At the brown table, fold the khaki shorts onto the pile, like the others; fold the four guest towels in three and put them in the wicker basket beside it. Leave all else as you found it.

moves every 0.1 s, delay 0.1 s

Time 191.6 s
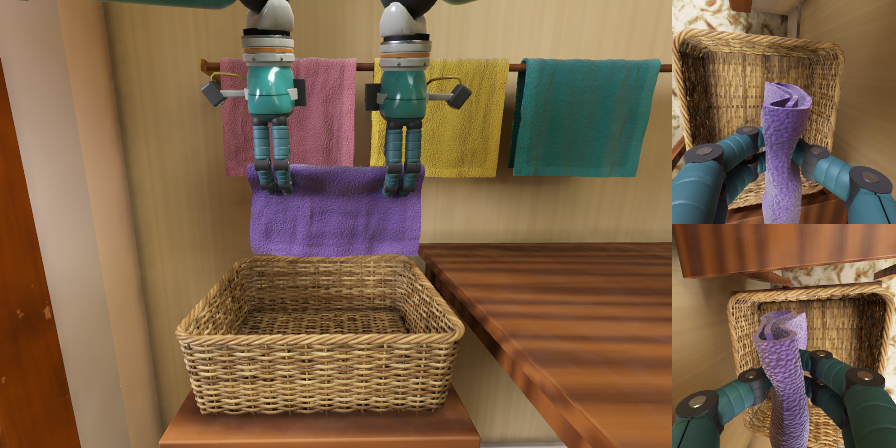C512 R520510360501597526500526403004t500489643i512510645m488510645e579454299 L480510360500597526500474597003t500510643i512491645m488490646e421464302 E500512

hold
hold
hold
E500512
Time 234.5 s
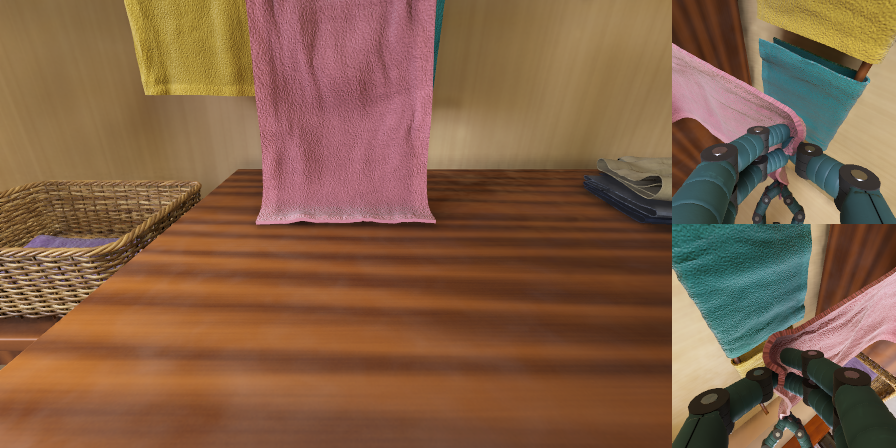C524 R525458362443548567499581441000t500494645i512505647m488505647e613458281 L477458362559548565501419559000t500507645i512497648m488497647e385445279 E500524

R500519518498501499500 L500518518
R500517517498500500500 L500518517498500501500
R500517516497500500500 L500518517497500501500
R501517516497501500500 L500517516497499500500
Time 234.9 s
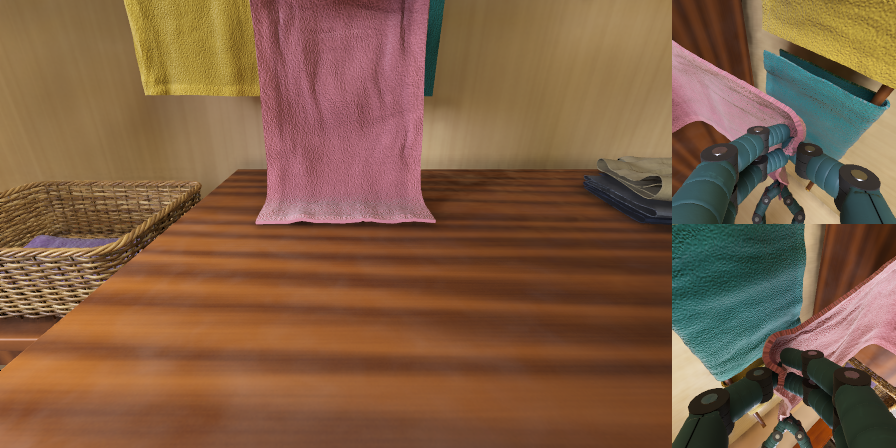C524 R525467370444551565499578438000t500494645i512505647m488505647e610462284 L477467371558551563501422562000t500507645i512497648m488497647e389448283 E500524

R501516515 L500516515498499500500
R500515514498501499500t500525485 L500514514498499500500
R500513512 L500513512
R500511511499500500500 L500511511499500501500
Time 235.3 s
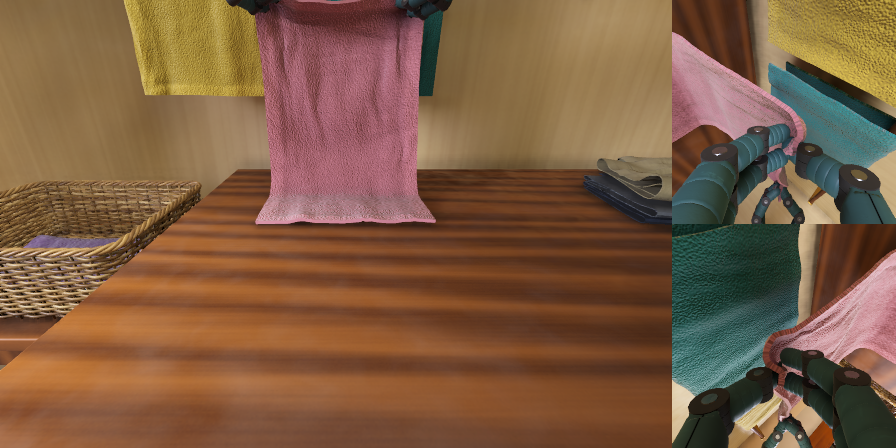C524 R525474377445554564499576435000t500494645i512505647m488505647e606465287 L477474378557554562501424565000t500507645i512497648m488497647e393452287 E500524

R501509509499500500500 L500509509499500501500
R500507506499501500500 L501507507499500500500
R500504503 L500504504
hold
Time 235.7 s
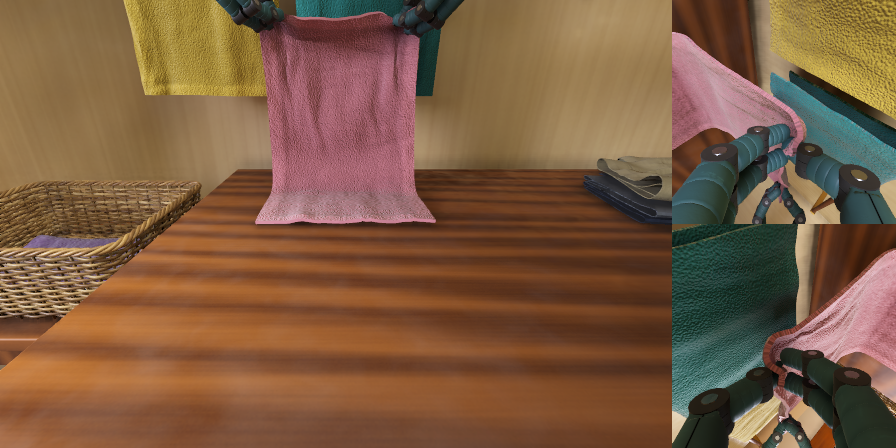C524 R525478381445555563499575433000t500494645i512505648m488505647e604467289 L477479382557555561501425567000t500507645i512497648m488497647e395454290 E500524

hold
hold
hold
hold
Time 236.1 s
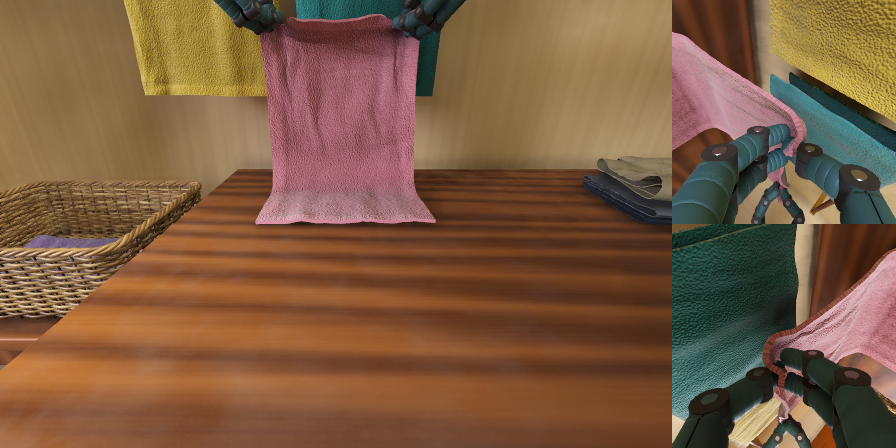C524 R525479381446555563498575433000t500494645i512505648m488505647e604467289 L477479382557555561501425567000t500507645i512497648m488497647e396454290 E500524

hold
hold
hold
hold
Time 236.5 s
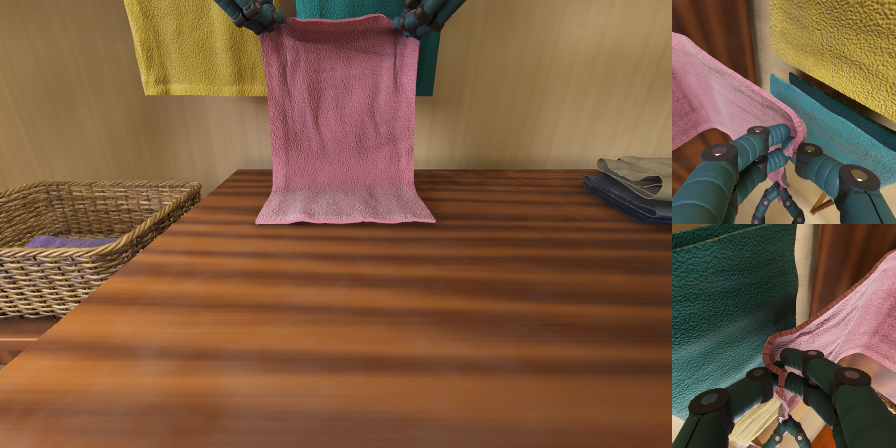C524 R525479381446555563498574433000t500494645i512505648m488505647e604467289 L477479382557555561501425566000t500507645i512497648m488497647e396454290 E500524

L500500500499500500500
hold
hold
hold
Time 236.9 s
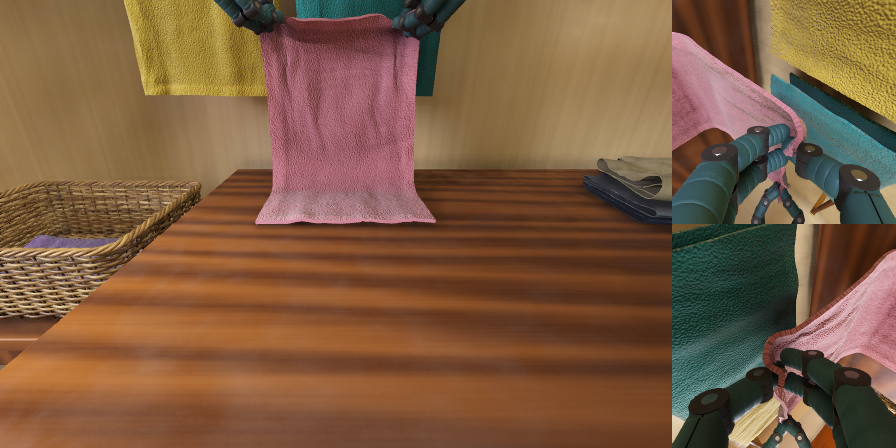C524 R526479381446555563498575433000t500494645i512505648m488505647e604467289 L477479382557556561501426567000t500507645i512497648m488497647e396454290 E500524

hold
hold
L500501499
R500504496499500500500 L500504495
R500508491498500500500 L500507491499500500500
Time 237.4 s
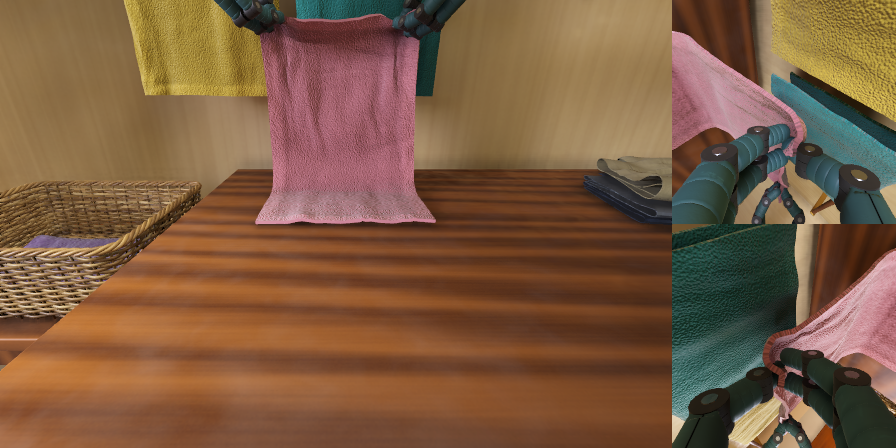C524 R525479381446555563498574433000t500494645i512505648m488505647e604467289 L477479382557556560501426567000t500507645i512497648m488497647e396454290 E500524

R501510488498500500500 L500510488498500500500
R500512485498500500500 L501512486498499500500
R500514483497500500500 L501514483497499500500
R501516482497500499500e511500492 L501515481497500501500
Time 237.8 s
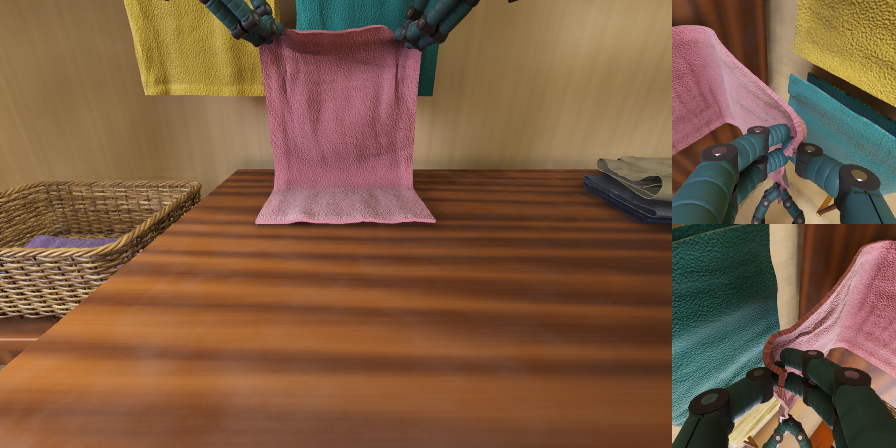C524 R525484375446557561498572431000t500494645i512505648m488505647e607468287 L477484376556557560501427569000t500507645i512497648m488497647e393455288 E500524

R501517481497500499500 L501517480497500501500e492497493
R501517479497500500500 L501519479496500500500
R501518478497500500500 L501517478497500500500
R501520478496500500500 L501520477496500501500
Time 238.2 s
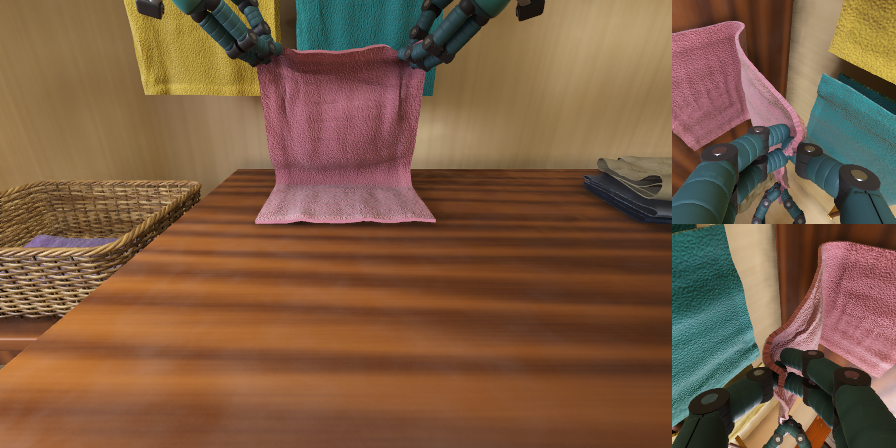C524 R526491366446560559498569428000t500494645i512505648m488505647e612469283 L478491367556560557501431572000t500507645i512497648m488497647e389454285 E500524

R500519478496500500500 L501519477496500501500
R501519477496500499500 L502520477496500500500
R501520477497500499500 L501520478497499500500
R501519478497500499500 L501520478497499501500
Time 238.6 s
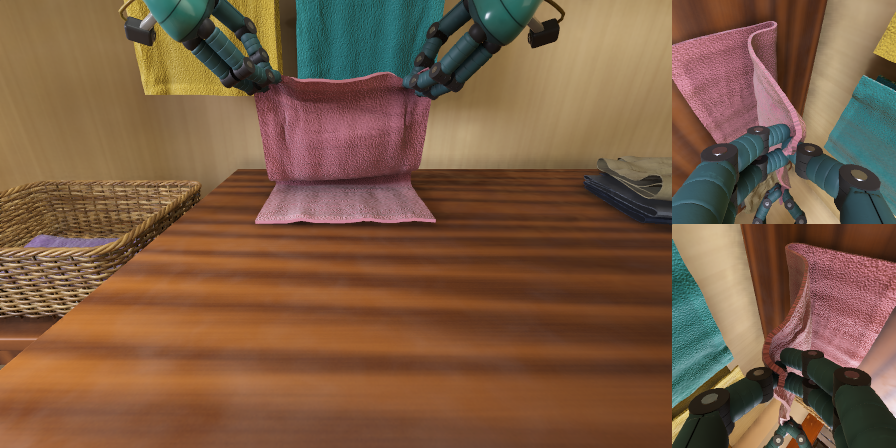C524 R526499357447564556499565424000t500494645i512505648m488505647e616471279 L478500357555563554501435576000t500507645i512497648m488497647e386456282 E500524

R500519479497500500500 L501519478496500501500
R500518480497501500500 L501518479496500501500
R501517481497501499500 L501517481
R501516481497500499500 L501516482497500500500
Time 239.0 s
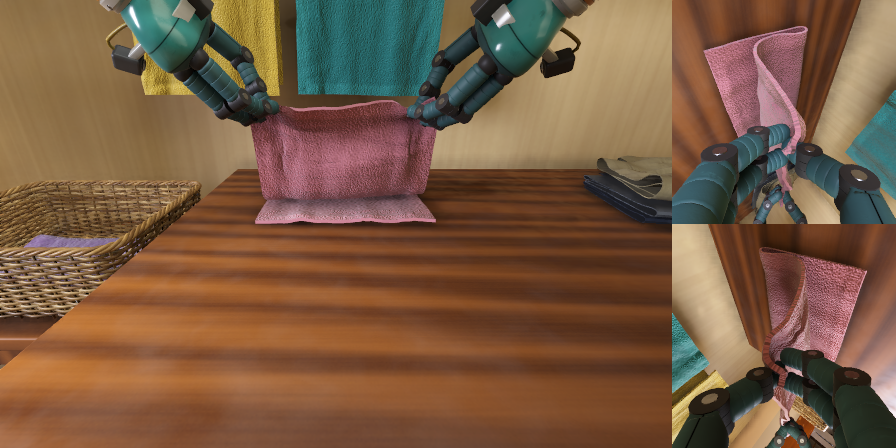C524 R526508347448566554498562422000t500494645i512505648m488505647e619474275 L478508348554567552502438579000t500507645i512497648m488497647e383458280 E500524

R500517481497500499500 L500516481497500501500e497502497
R500517481497501499500e505502494 L500517481497499501500e497502497
R500517481497501499500e505502494 L501517480497499501500
R500517480497500499500e504504494 L500518480497499501500
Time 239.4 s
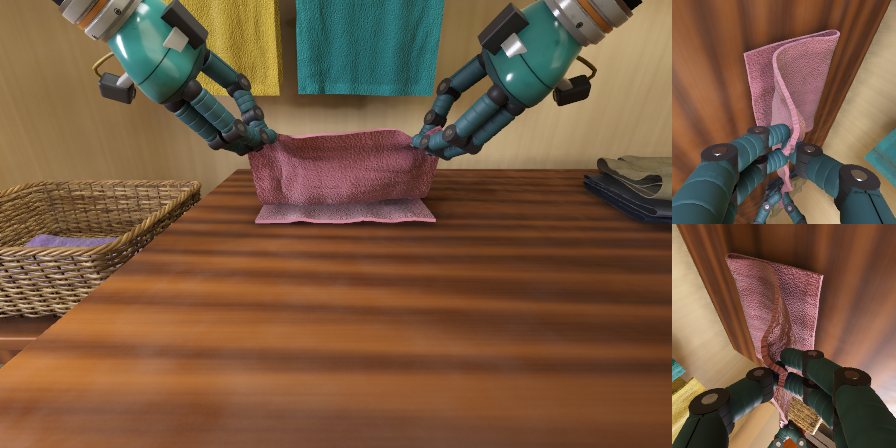C524 R527515339449569552498559419000t500494645i512505648m488505647e621475272 L478515340553569549501441581000t500507645i512497648m488497647e382460279 E500524

R499520480497500499500e504507495 L500519480497500501500
R499518480497501499500 L500518480497500501500
R500518480497501499500 L500518480497499501500
R500517481497500499500 L500517481497499501500
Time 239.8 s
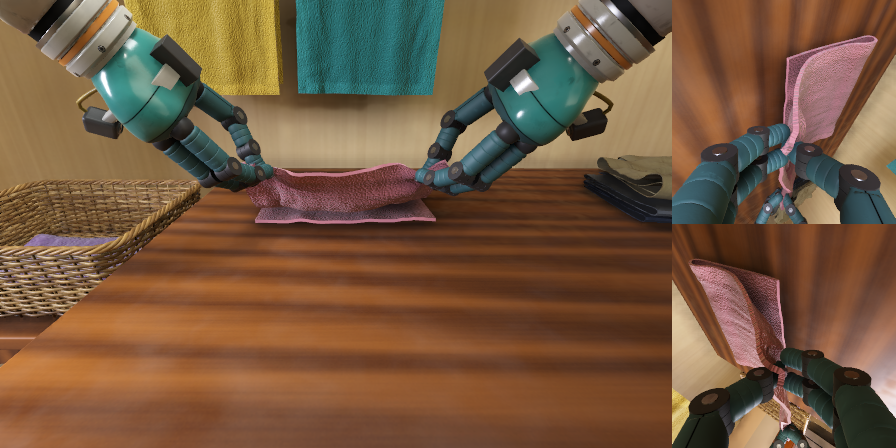C524 R526522332450571549499556417000t500494645i512505648m488505647e623477270 L478522332552572547502444583000t500507645i512497648m488497647e380464278 E500524

R500517482497500499500 L500517482497499502500
R499516483498501499500 L500516483
R499515483498501499500 L500515484498499501500
R499514484498501499500 L500514484497500501500e499505499
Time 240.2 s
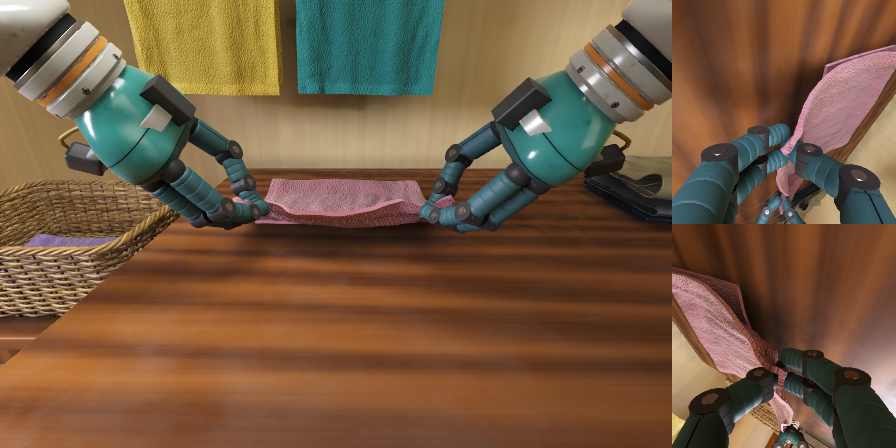C524 R526530323452574547498553415000t500494645i512505648m488505647e624481268 L478530323549574545502447585000t500507645i512497648m488497647e379468277 E500524

R500513486498500499500 L500512486498500501500e501504500
R500511489498500499500 L500511488498500501500e501505500
R500509490 L500510490e499506499
R499507492499500499500 L500507493499499500500e500504500
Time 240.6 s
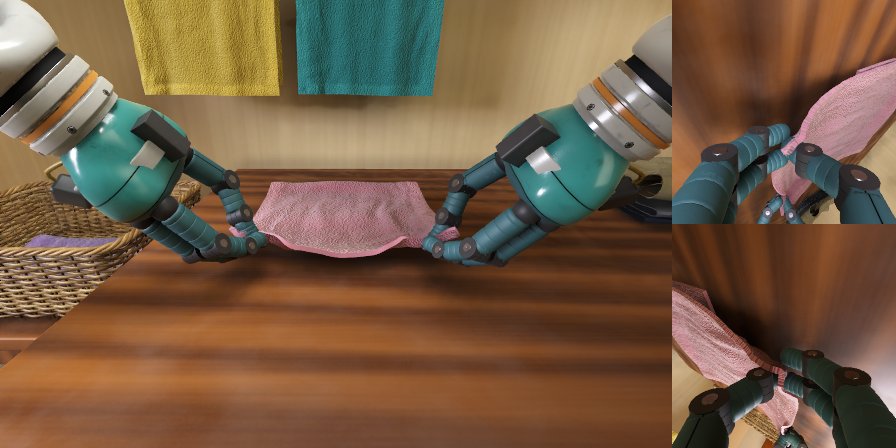C524 R526535317453576545499550414000t500494645i512505648m488505647e624484266 L478536317548576543502450587000t500507645i512497648m488497647e379471277 E500524

L500504496e500502500
Le500501500
hold
hold
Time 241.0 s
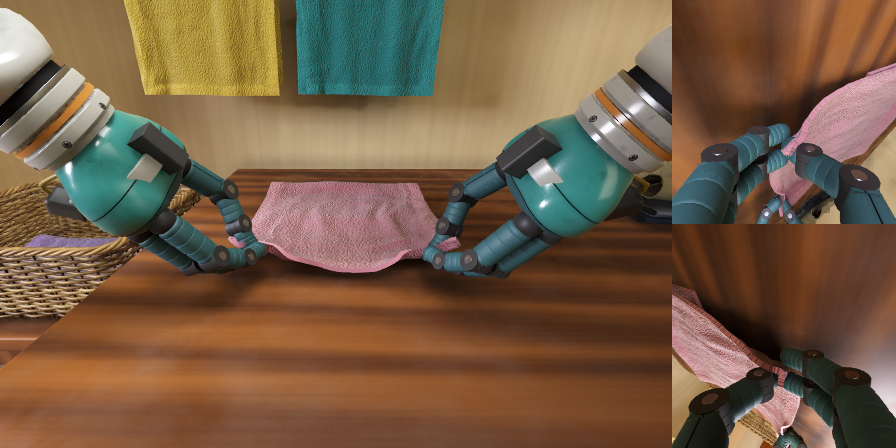C524 R526537315454577544499550413000t500494645i512505648m488505647e624485266 L478537316548576543501450587000t500507645i512497648m488497647e379472276 E500524

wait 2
Rt500523486i500479489m500482490 Lt500477486i500521488m500518490
Rt500506495i500496496m500498497 Lt500493495i500503496m500501497
Rt500475502i500521501m500526502 L500499500t500525502i500472501m500474502
Rt500456501i500545500m500543501 Lt500544501i500456500m500459501
Rt500455501i500546500m500541501 Lt500544501i500459500m500460501
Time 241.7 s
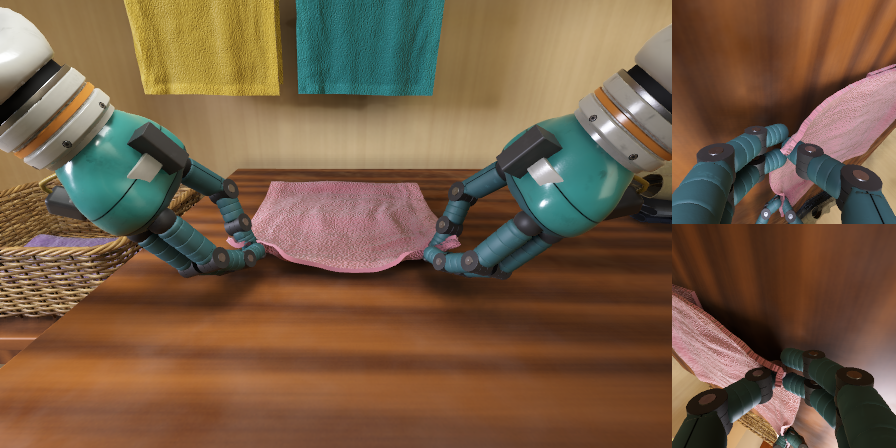C524 R526537316454577544499550413000t500491645i512508647m488509646e624485266 L478537316548577543501450587000t500509645i512492647m488492646e379472277 E500524

Ri500534498m500528498 Li500473498m500473498
R501504498t500489498i500531498 Li500475498m500484498
Ri500533497m500508498 Li500475498m500492499
Ri500535497m500507499 Lt500501500i500473498
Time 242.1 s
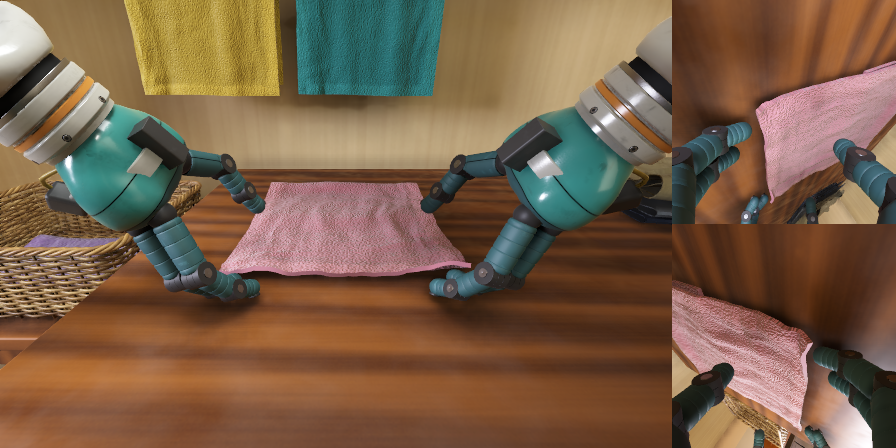C524 R526535316453576545499551414075t500448646i512533646m488546647e624485266 L478536316548576543501450587077t500552646i512465647m488452647e379472277 E500524

Ri500537496m500507499 Li500471497
Ri500538496m500506500 Li500470497
Ri500540495 Li500469496
Ri500541494 Li500468496
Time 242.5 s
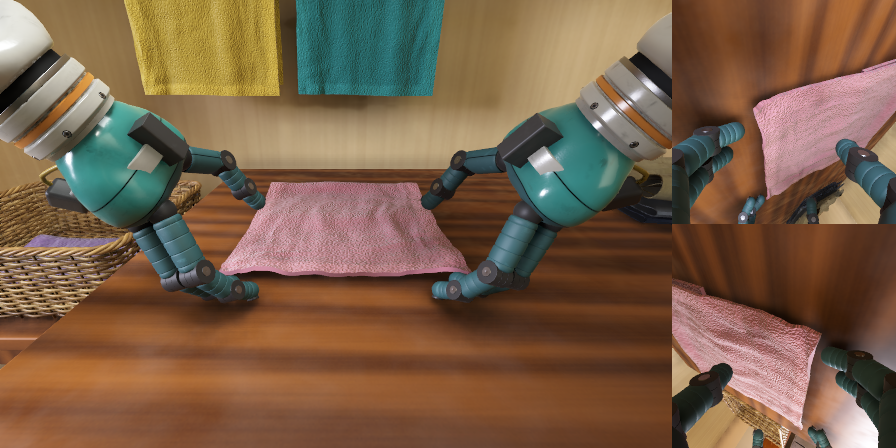C524 R526535316453576545499551414081t500448645i512539645m488552646e624485266 L478535317548576544501450586082t500553646i512459646m488449647e379471277 E500524

Ri500543493 Li500467496
Ri500544493m500502500 Li500466495
Ri500545492m500501500 Li500465495
Ri500545492m500499500 Li500463494
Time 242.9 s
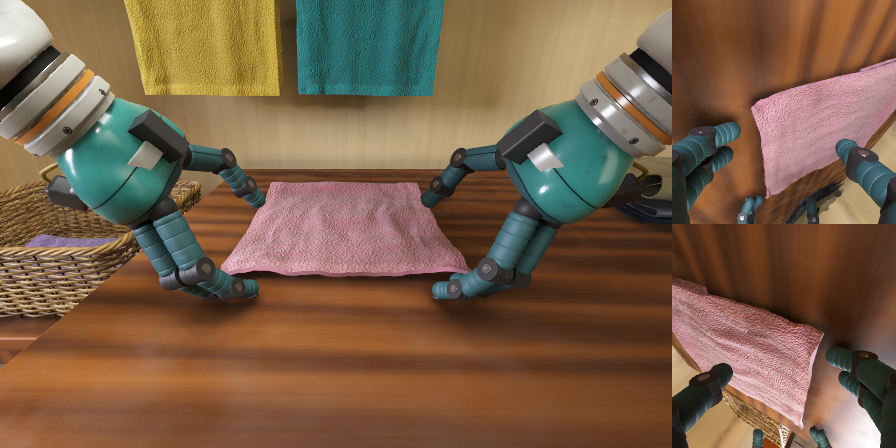C524 R526534317453576545499551414084t500448645i512542645m488555646e624484267 L478535317548576544501450586084t500553646i512456646m488449647e379471277 E500524

Rm500497500 Li500462494
Ri500545491 Li500462493
Li500461492
Ri500545490
Li500461492
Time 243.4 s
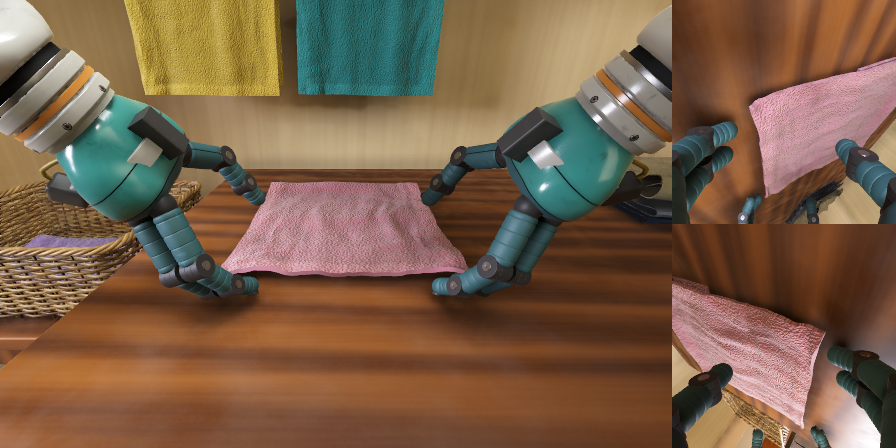C524 R526534317453576545500551414083t500448645i512544645m488552646e624484267 L478534317548576544501450586085t500553646i512453646m488449647e379471277 E500524

Ri500546489 Li500461491
Li500461491
Li500461491
Ri500547489 Li500460490
hold
Ri500547488
Li500460490
Li500459489
Ri500547487
hold
hold
Li500460489
hold
Ri500545488
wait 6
Ri500544489
hold
hold
hold
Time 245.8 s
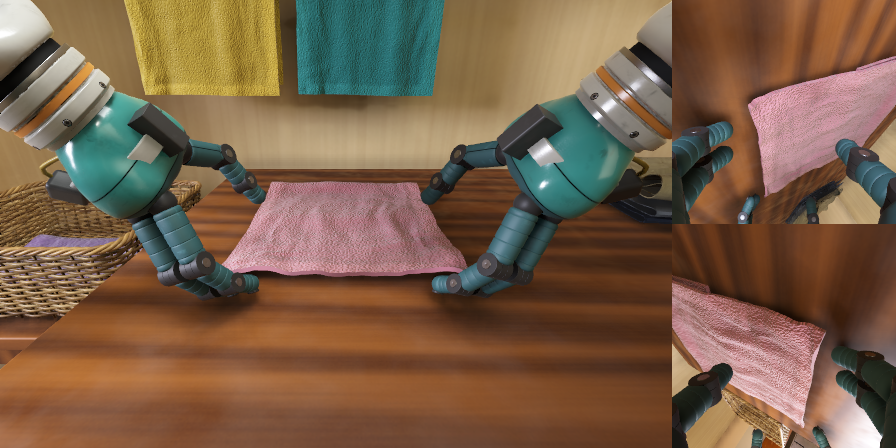C524 R526533317453576545499551414085t500448645i512547645m488552646e624484267 L478534317548576544501450586087t500553646i512450646m488449647e379470277 E500524

Li500462490
Ri500543489
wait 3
Ri500543490
R501512494 L499510496
L499509496
Ri500542490
R501511495 L499509496i500464491
R501511494 L499508496
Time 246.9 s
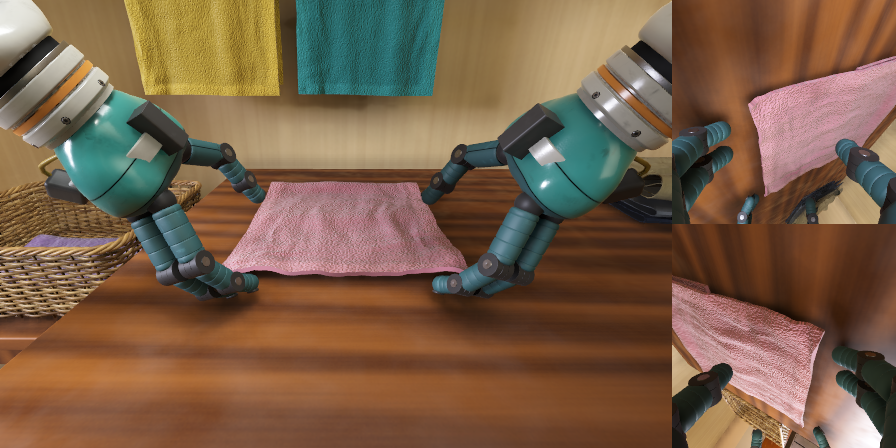C524 R526533317453576545499551414085t500448645i512547645m488552646e624484267 L478534317548576543501450587088t500553646i512448646m488449647e379470277 E500524

R501510494 L498508495499500501500
R503510492498501500500 L497508494498500501500i500467491
R505509490497501500500i500540490 L495508491497500501500
R507509488496501499500 L493507489497500501500i500470492
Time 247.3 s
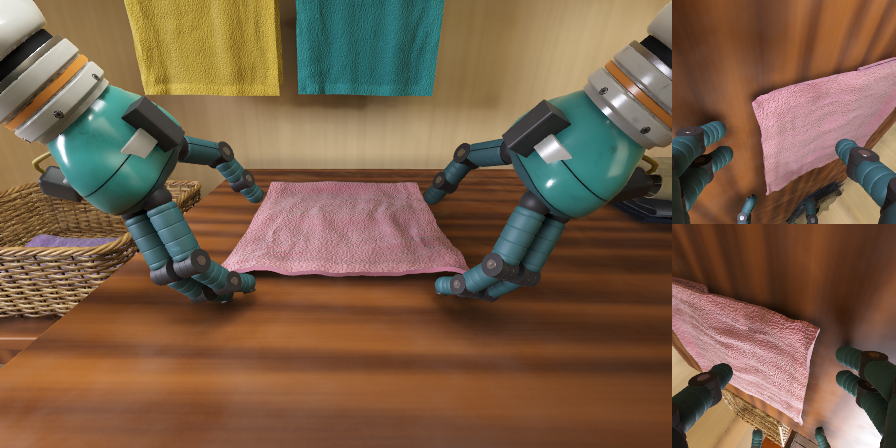C524 R526533315453576545499550413087t500448645i512551645m488552646e625483266 L477533316548577542502451587090t500553646i512443646m488449647e379470277 E500524

R509509486495501499500i500535491 L491506487496499501500i500473492
R510508485494501499500 L490506486495499501500i500477493
R510507485494501499500i500529492 L490505487495500501500i500481494
R510506486494500499500i500526493e506489493 L490503488495500502500i500487496
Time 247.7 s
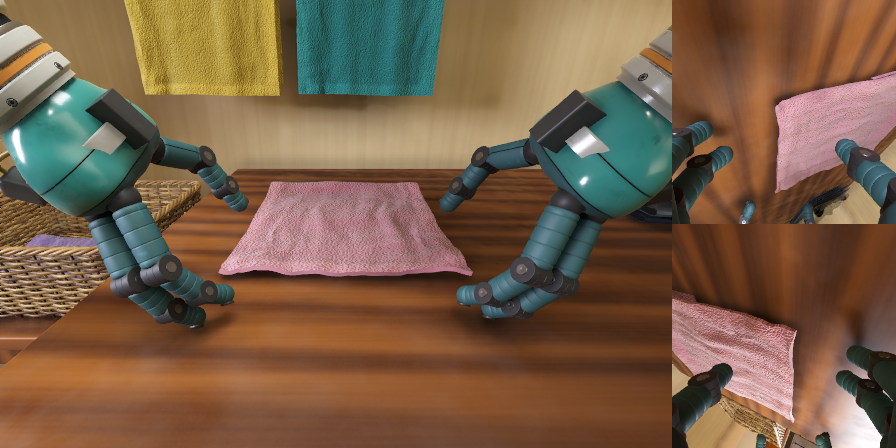C524 R529532310454580539498543410092t500448645i512561645m488552646e627480264 L474533311547580537501458591095t500553646i512432644m488449647e377467274 E500524

R509505488494500499500i500519494 L492501490495500502500i500494499
R507502491495500498500i500512497 L494499493495500501500i500503501
R503500495496501498500i500504499 L497496497495500501500i500519505
R500496500496501498500i500488504 L499495501495499502500i500522505
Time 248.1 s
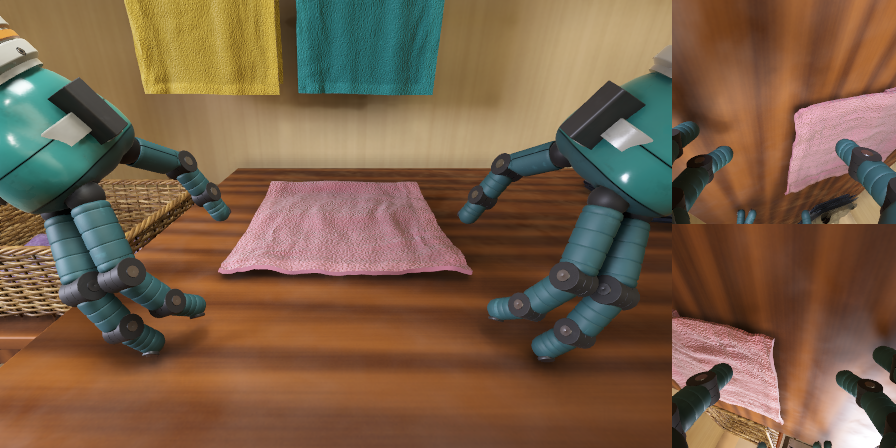C524 R533533306456584532499535406101t500448645i512579640m488552646e628475262 L471533307545584531502465594099t500553646i512426642m488449647e375464271 E500524

R499492504495501497500i500476506 L501493504495498504500i500519503
R499488508495501496500i500476505 L502489507495499505500
R498487511495502494500 L503487510495499506500e512488514
R497486512495502493500i500492501 L503486512495498507500
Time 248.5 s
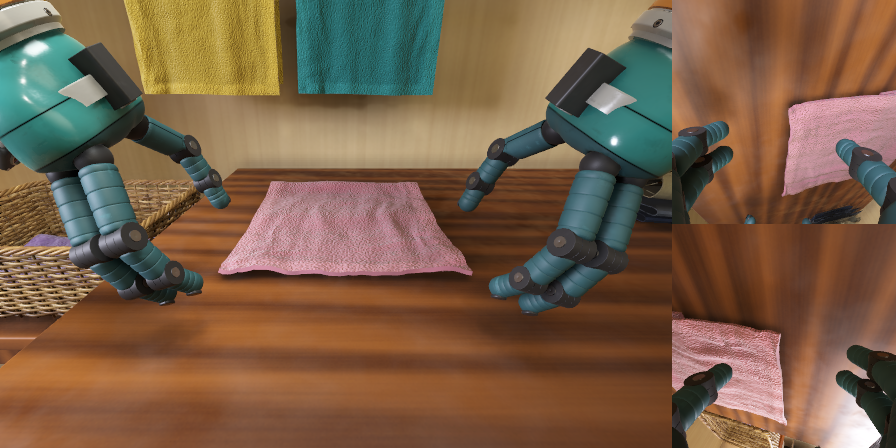C524 R532529307460588528498529404092t500447645i512560646m488552646e626474266 L471529308540588526502471596089t500553646i512446646m488449647e377461274 E500524

R497486514495502493500 L503486514495498508500
R497487515495502493500 L504487515495498507500
R496489515495502493500 L504489515496498507500
R496492515495502493500 L504492515496499507500
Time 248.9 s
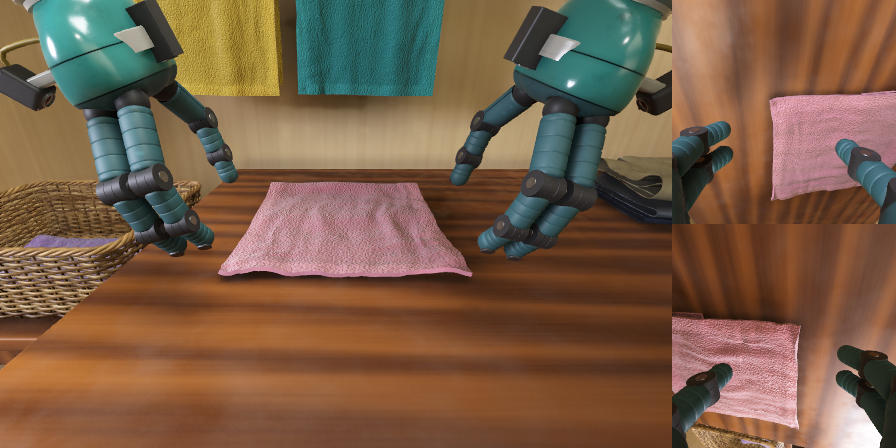C524 R531524313470593522498522403088t500448645i512552646m488552646e619472275 L472523314530593520502478598088t500553646i512448646m488449647e384457281 E500524

R496496516496501494500 L504496516496499506500
R496500517496501494500 L505500517496499506500
R495503518496501494500 L506503519496499506500
R494504521496501494500 L506505521496499506500
